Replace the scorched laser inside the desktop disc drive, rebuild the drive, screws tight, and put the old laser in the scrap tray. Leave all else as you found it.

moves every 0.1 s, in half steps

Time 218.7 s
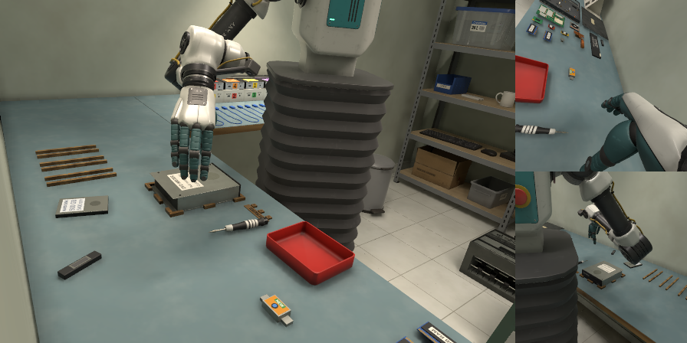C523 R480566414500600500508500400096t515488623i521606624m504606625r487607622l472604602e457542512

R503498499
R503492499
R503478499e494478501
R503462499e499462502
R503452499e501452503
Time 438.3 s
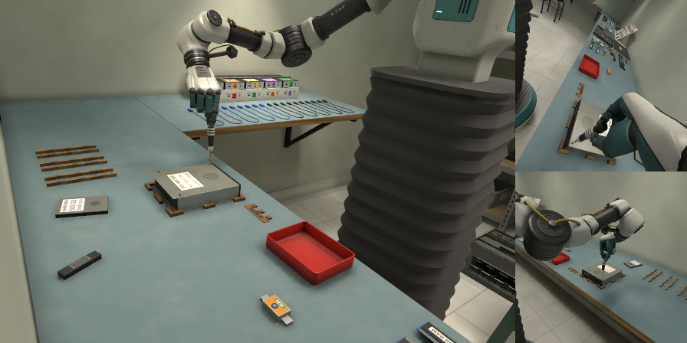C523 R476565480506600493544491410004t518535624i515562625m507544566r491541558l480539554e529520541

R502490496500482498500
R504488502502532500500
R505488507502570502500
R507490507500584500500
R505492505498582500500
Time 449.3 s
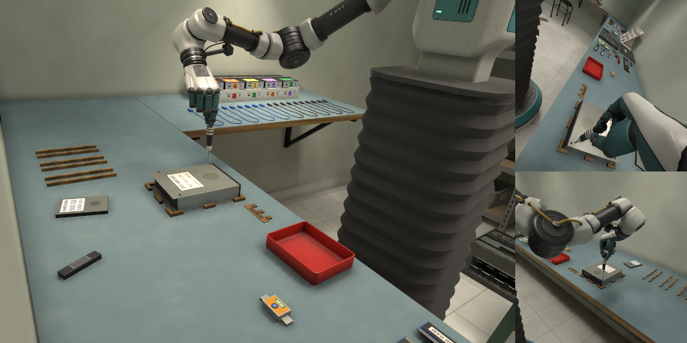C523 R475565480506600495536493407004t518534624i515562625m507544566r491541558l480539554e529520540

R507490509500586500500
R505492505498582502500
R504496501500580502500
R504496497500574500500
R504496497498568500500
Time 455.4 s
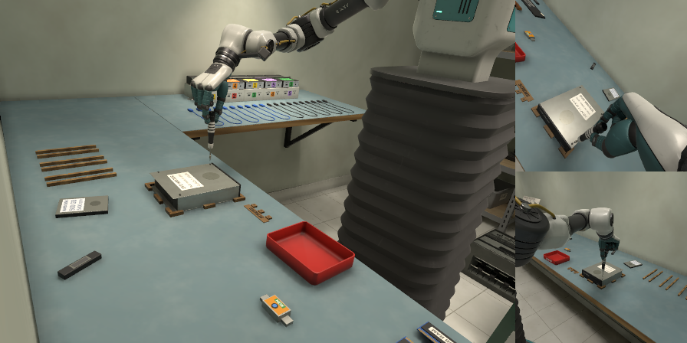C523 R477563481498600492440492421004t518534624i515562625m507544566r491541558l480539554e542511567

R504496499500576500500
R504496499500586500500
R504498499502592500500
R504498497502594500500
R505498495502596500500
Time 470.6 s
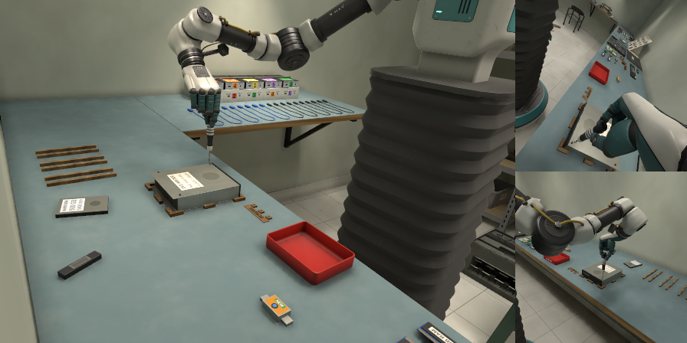C523 R476565480507600495551492414004t518534624i515562625m507544566r491541558l480539554e528521537

R503488506502574500500
R505490507500586500500
R505492505500584502500
R504494501500578502500
R504496497498572502500
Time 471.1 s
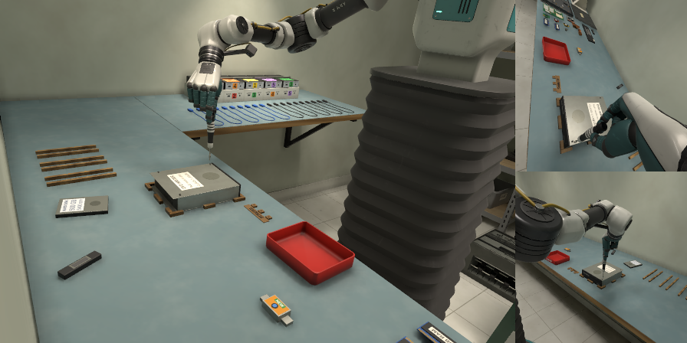C523 R476563482502600493484494401004t518534624i515562625m507544566r491541558l480539554e535510562

R507496495498568500500
R506496497498568500500
R504496499500568502500
R504496499500570502500
R504496499500576500500
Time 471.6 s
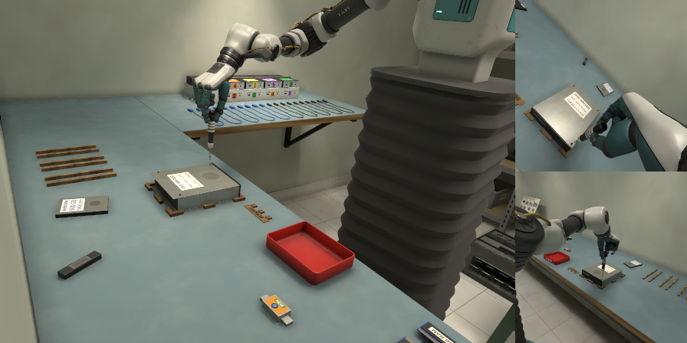C523 R477563482497600492430492429004t518534624i515562625m507544566r491541558l480539554e545516566

R504496499500586500500
R504498499500592500500
R504498497502594500500
R505498495502596500500
R507498493502600498500
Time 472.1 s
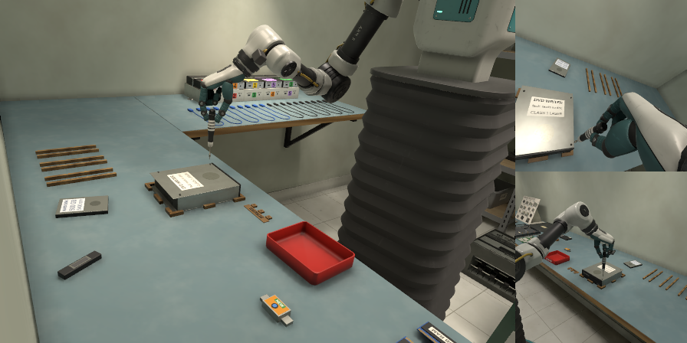C523 R477563482492600496400492502004t518534624i515562625m507544566r491541558l480539554e562544534

R507498493502608498500
R505498491502610498500
R503498490502608498500
R503496492502576498500
R502496496502532498500
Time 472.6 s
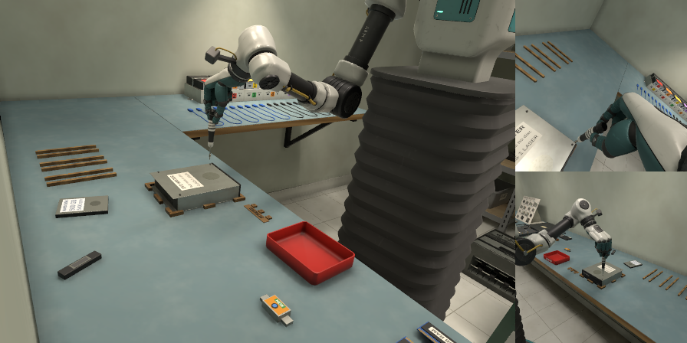C523 R478562481492600504439492579004t518534624i515562625m507544566r491541558l480539554e560546500

hold
hold
R504496499500500500500
hold
R502500498
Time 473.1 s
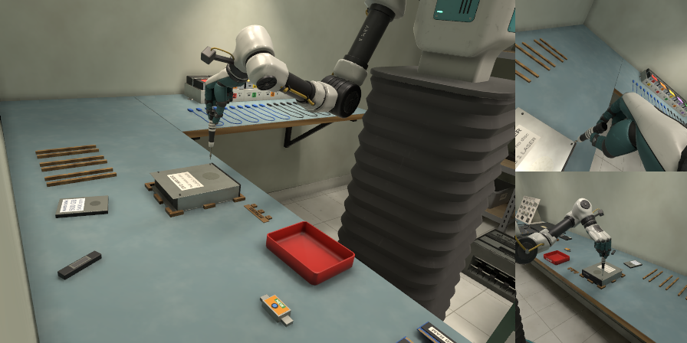C523 R478563481493600504441492581004t518534624i515562625m507544566r491541558l480539554e560545499

R502508498
R502512500
R502510500
R502504500
hold
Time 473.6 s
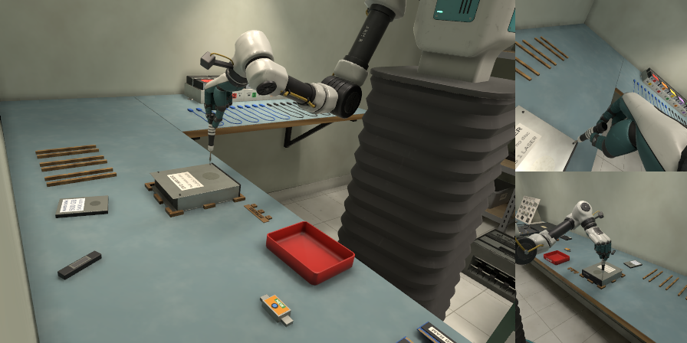C523 R478565481493600504441492581004t518534624i515562625m507544566r491541558l480539554e560546500

hold
R502500500500454500500
R501500504500410500500
R501500506500390500500
R499500506500390500500
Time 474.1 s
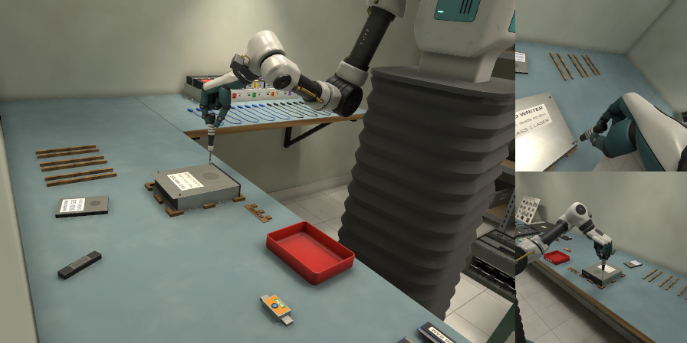C523 R478565481492600500406492533004t518534624i515562625m507544566r491541558l480539554e565548515

R498500504500392500500
R498500500500396500500
R499500496500400500500
R499500496500402500500
R499500496498408498500
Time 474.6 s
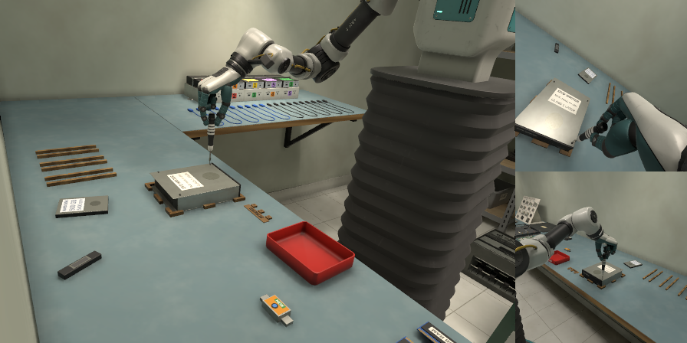C523 R477565482495600494417492445004t518534624i515562625m507544566r491541558l480539554e554531555

R499500496498418498500
R499500496498426498500
R496500498500428498500
R496500498500430500500
R497500496500430500500
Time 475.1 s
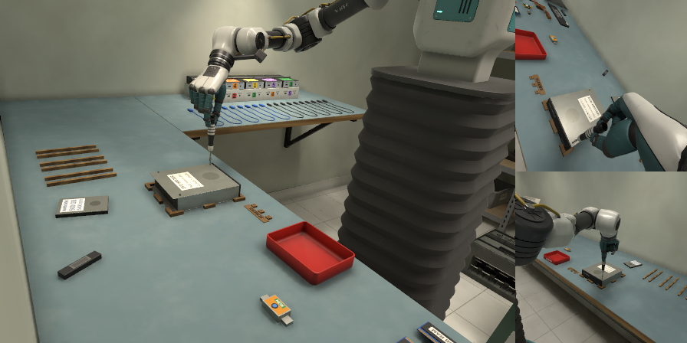C523 R476565481500600493468493406004t518534624i515562625m507544566r491541558l480539554e539510565

R497500496500428500500
R499500494498424498500
R499500494498418498500
R501500494500410500500
R503498492500412500500
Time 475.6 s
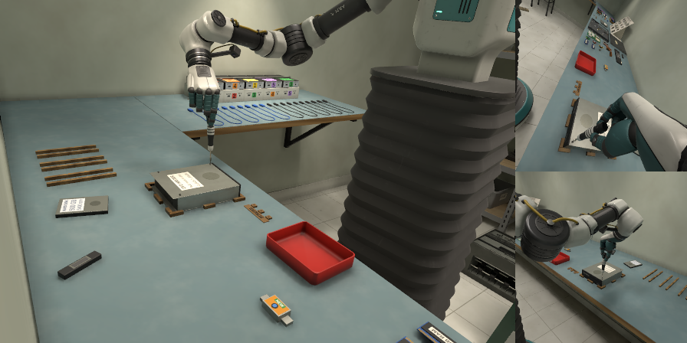C523 R476565481505600494539493408004t518534624i515561625m507544566r491541558l480539554e531519546

R503494492500444498500
R502490496500486498500
R504488502502536500500
R503488506502574500500
R505490507500586500500
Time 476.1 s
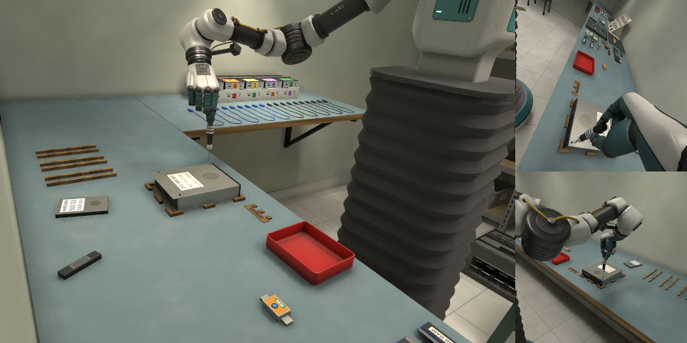C523 R476564481505600494521493402004t518534624i515562625m507544566r491541558l480539554e531518547

R505492505500582502500
R506494501500580502500
R506496497498574500500
R504496497498568500500
R504496497498566500500
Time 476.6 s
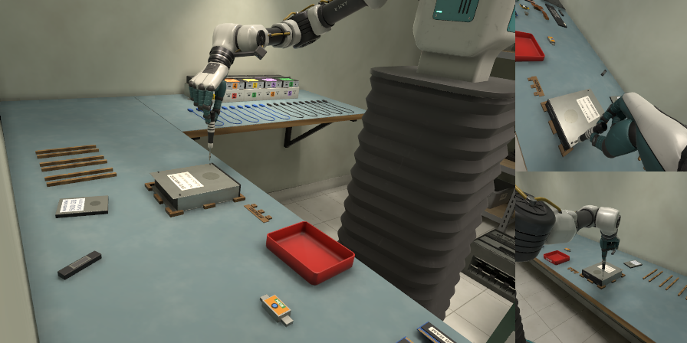C523 R476563481500600492456493411004t518534624i515561625m507544566r491541558l480539554e538508566

R504496499500568502500
R506496499500572502500
R504496499500578502500
R504496499500586500500
R504498499500590500500
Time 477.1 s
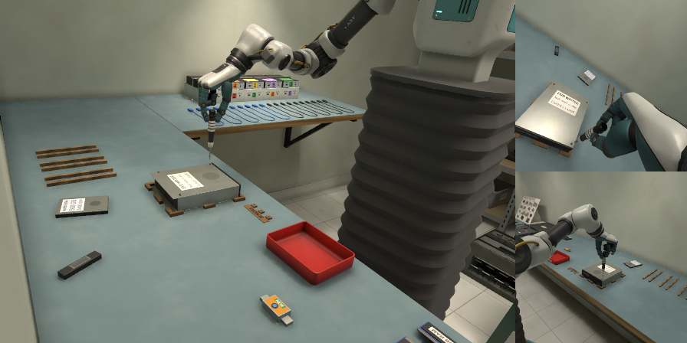C523 R477563482494600493409492460004t518534624i515561625m507544566r491541558l480539554e552528558

R504498497502594500500
R505498495502598498500
R505498493502602498500
R505498493502606498500
R505498491502610498500
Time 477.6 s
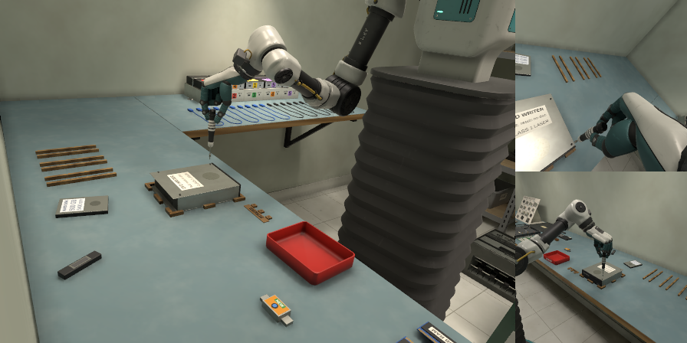C523 R478563481492600500413493548004t518534624i515562625m507544566r491541558l480539554e564548517

R505498491502610498500
R505496493502576498500
R502496496502532498500
hold
hold
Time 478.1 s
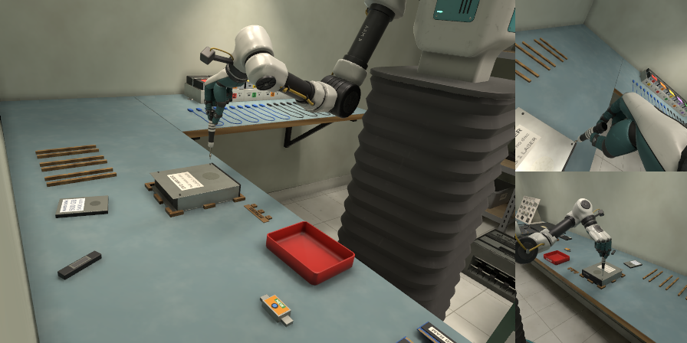C523 R478563481493600504441492581004t518534624i515561625m507544566r491541558l480539554e559545499

R504496499500500500500
hold
R502500498
R502506498
R502512500
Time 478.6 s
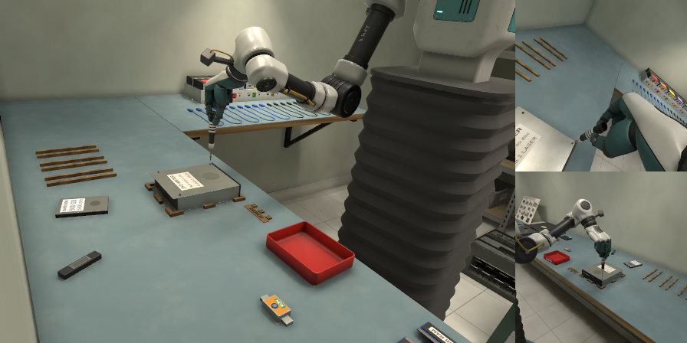C523 R479564480493600504441492581004t518534624i515561625m507544566r491541558l480539554e560545499

R502510500
R502504500
R502500500
hold
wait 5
R502500500498454500500
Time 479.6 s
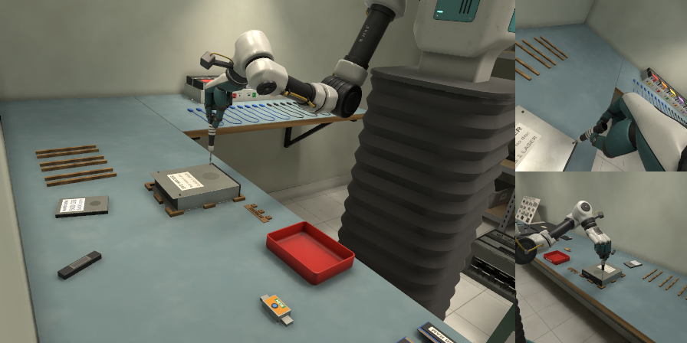C523 R478565481493600504441492581004t518534624i515561625m507544566r491541558l480539554e560546500

R499500504498408500500
R501500506500388500500
R499500506500388500500
R498500502500392500500
R498500500500394502500
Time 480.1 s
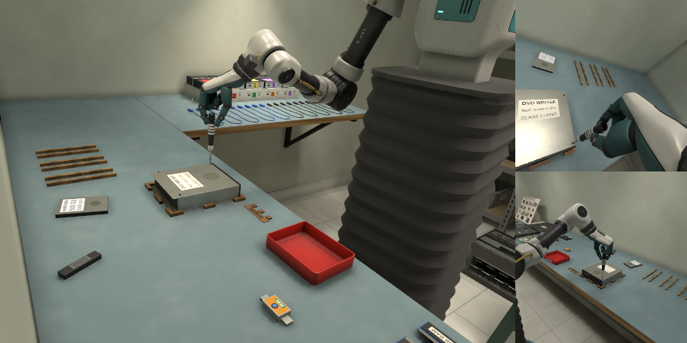C523 R477565482493600497400493504004t518534624i515562625m507544566r491541558l480539554e563545532

R499500496500398500500
R501500496500398500500
R501496496498424500500
R501492496498460498500
R501488494
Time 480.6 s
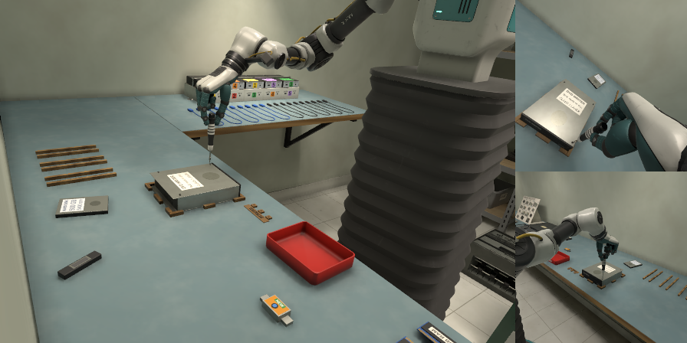C523 R477565482496600493422493437004t518534624i515562625m507544566r491541558l480539554e549522562

R503484494
R502484496
hold
hold
hold
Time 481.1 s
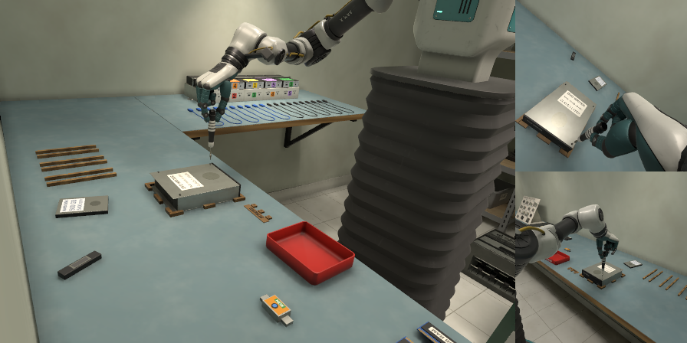C523 R477563481497600493423493437004t518534624i515562625m507544566r491541558l480539554e547520564

hold
hold
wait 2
R500484498
R500470498
R501462496
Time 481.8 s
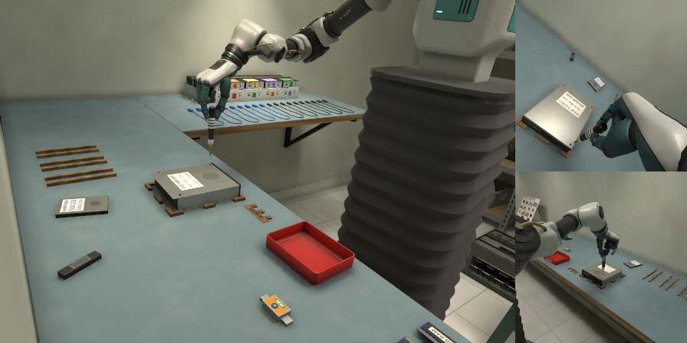C523 R477560482497600493423493437004t518534624i515562625m507544566r491541558l480539554e545516565

R494464499499500504500
R454478510506498517500
R415494521512498530500
R398506525518498535500
R402512528520498535500
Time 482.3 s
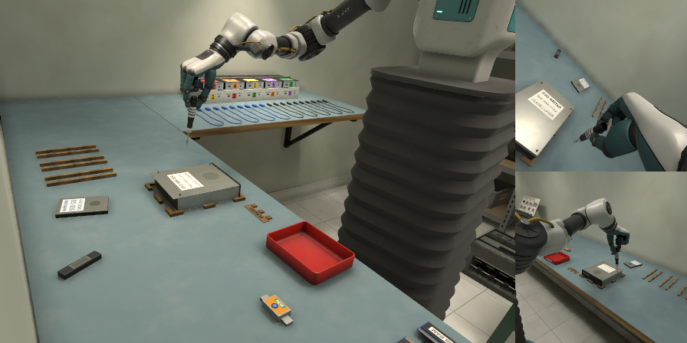C523 R462556486480598500426485435004t518534624i515562625m507544566r491541558l480539554e543518562

R412516525524496531500
R423520522526496530500
R433522516529494526500
R442528511531494522500
R450530500534492520500
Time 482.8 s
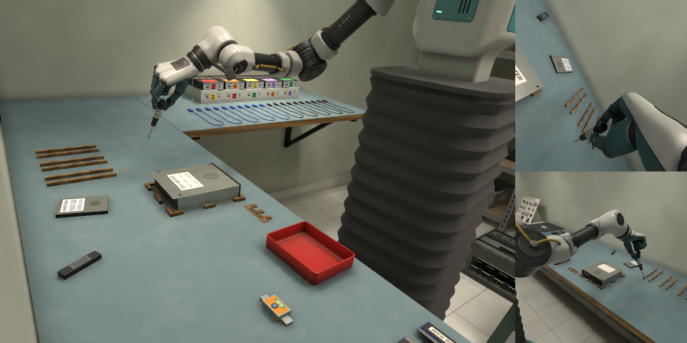C523 R440562492457588521433484428004t518534624i515561625m507544566r491541558l480539554e543530545

R457532490536490517500
R466532482537488513500
R473536474535486510500
R486550480523490507500
R497564492
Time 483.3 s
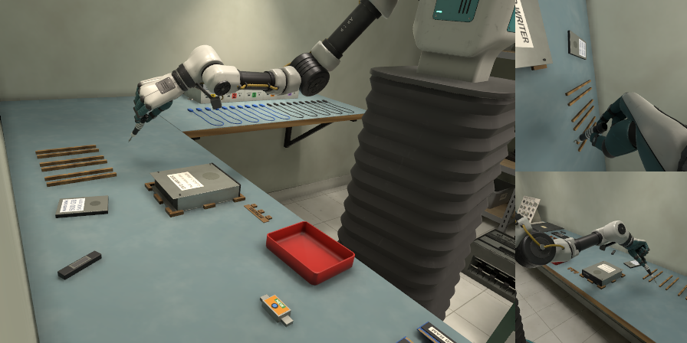C523 R431572489445574539442500419004t518534624i515562625m507544566r491541558l480539554e542537524

R504562501
R504544501
R504522499
hold
hold
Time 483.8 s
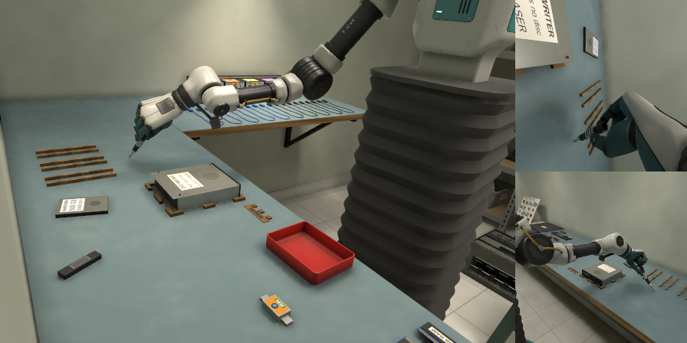C523 R431583489445573539442500419004t518534624i515561625m507544566r491541558l480539554e544538521

hold
hold
R502494502
R504494502
hold
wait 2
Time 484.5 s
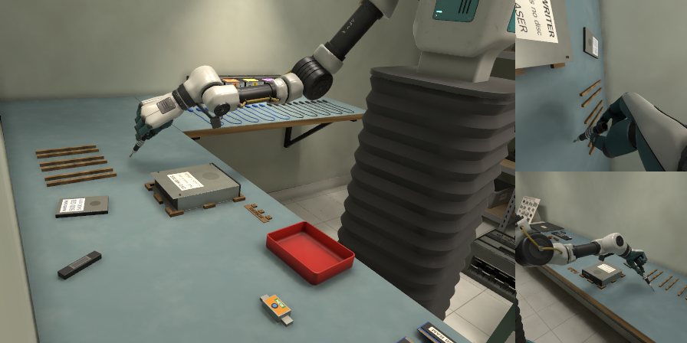C523 R431582489445574539442500419004t518534624i515561625m507544566r491541558l480539554e544538521

R514504498493500489500t498503499i501496499m499500508r499500507l499501505
R527512495484500480500t498507498i501492498m499500506r499500505l499501504
R525518493481500473500t499512496i502488496m500500501r500501501l500501500
R519522492479500471500r500500497
R513524492478500469500m500500497r500500497
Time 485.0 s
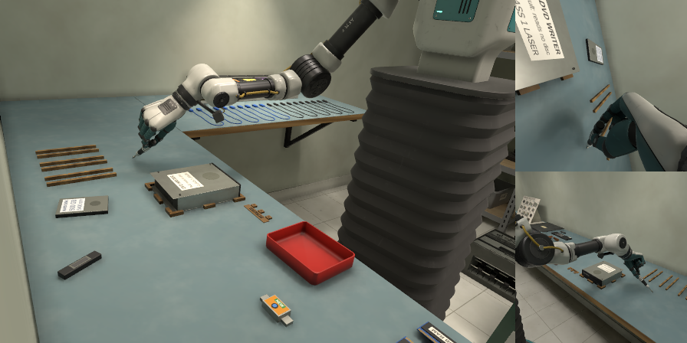C523 R436587487459586529442500419004t516534624i515561625m507544569r490541561l479540556e542537524

R513528492476500467500t502512497i502489497m500500497r500500497l501501498
R509530493476500467500
R506530497476500467500m500500497r500501497l500500498
R504528499478500469500m500500497l500500498
R502524498479500473500
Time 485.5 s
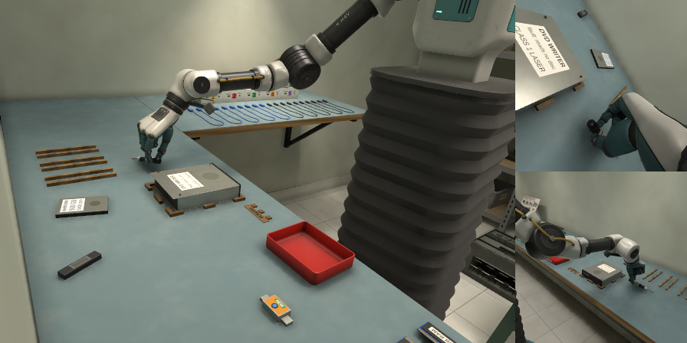C523 R439597486487599510442500419004t516534624i516562626m507544565r490541557l479540553e533531521

R502520500483500478500m500501498r500501499l500501498
R502516500486500482500
R502508500493500489500
R504500499
hold
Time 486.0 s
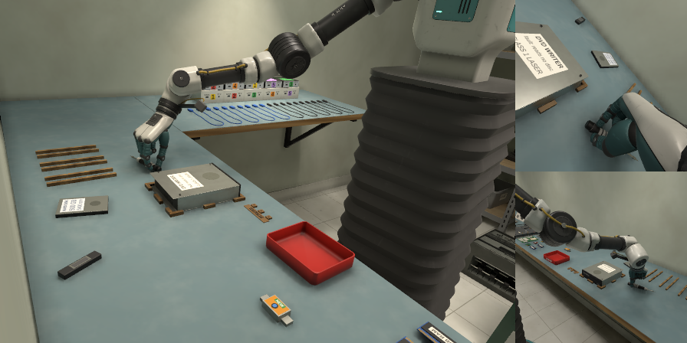C523 R439601485500600500442500419004t517534624i516562626m507545563r490542556l478541551e525524515

hold
Rt502508497i501491497
Rt500503499i500497499
Rt500499500i500501500
R504496501t500497500i500503500
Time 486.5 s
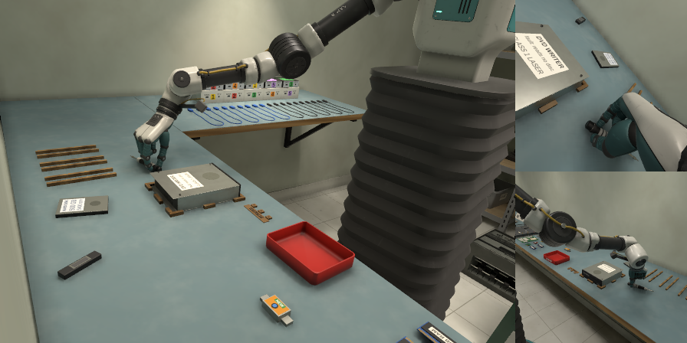C523 R439601485500600500442500419006t516533624i515563626m507545563r490542556l478541551e526524515

Rt500495500i500505500
Rt500491500i500508500m500498503r500499502l500500503
Rt499494500i500504500m500499504r500498506l500499503
Rm500500507r500500505l501498506
Rm500500506r500499503l500499503
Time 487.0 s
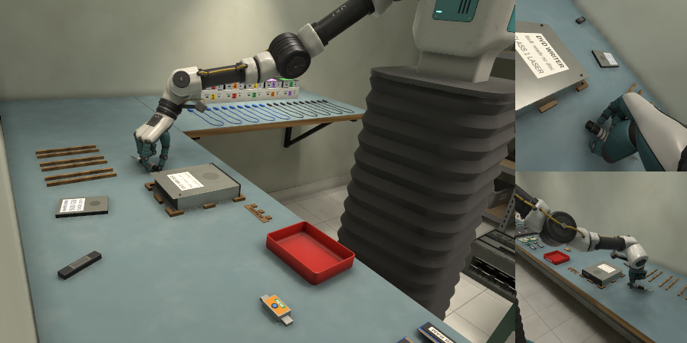C523 R439601485500600500442500419017t516525624i516569626m507544568r490541561l478540555e526524515

Rm500500506r500500502l500500503
Ri499499500m500499503r500500502l500500502
Rm500500502r500500502l501499502
Rr500500502l500500502
Rl500500501
Rr500500502l500500501
hold
